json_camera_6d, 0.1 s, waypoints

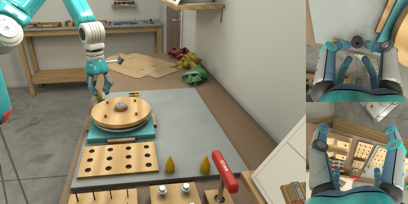R -268 8 230, 2 89 45, 40 -42 82, 126, tips 0 -73 123, 72 0 123, 0 72 123, -72 0 123. L -198 -42 884, 3 89 45, 90 17 -39, 38, tips 0 27 122, 24 0 122, 0 -24 122, -24 0 122. Base. Camera 425, -2 -89 -45
{"right": {"position": [-0.268, 0.008, 0.230], "rotation": [-0.916, -0.163, 0.365, 0.400, -0.417, 0.816], "gripper": 0.126, "thumb": [0.000, -0.073, 0.123], "index": [0.072, 0.000, 0.123], "middle": [0.000, 0.072, 0.123], "ring": [-0.072, 0.000, 0.123]}, "left": {"position": [-0.198, -0.042, 0.884], "rotation": [0.425, -0.416, 0.804, 0.905, 0.165, -0.393], "gripper": 0.038, "thumb": [0.000, 0.027, 0.122], "index": [0.024, 0.000, 0.122], "middle": [0.000, -0.024, 0.122], "ring": [-0.024, 0.000, 0.122]}, "base": [0.000, 0.000, 0.000]}

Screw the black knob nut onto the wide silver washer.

{"right": {"position": [-0.267, 0.008, 0.230], "rotation": [-0.916, -0.162, 0.366, 0.400, -0.417, 0.816], "gripper": 0.126, "thumb": [0.000, -0.073, 0.123], "index": [0.072, 0.000, 0.123], "middle": [0.000, 0.072, 0.123], "ring": [-0.072, 0.000, 0.123]}, "left": {"position": [-0.195, -0.004, 0.903], "rotation": [0.425, -0.416, 0.804, 0.905, 0.166, -0.393], "gripper": 0.043, "thumb": [0.000, 0.028, 0.123], "index": [0.028, 0.000, 0.123], "middle": [0.000, -0.028, 0.123], "ring": [-0.028, 0.000, 0.124]}, "base": [-0.001, 0.000, 0.001]}
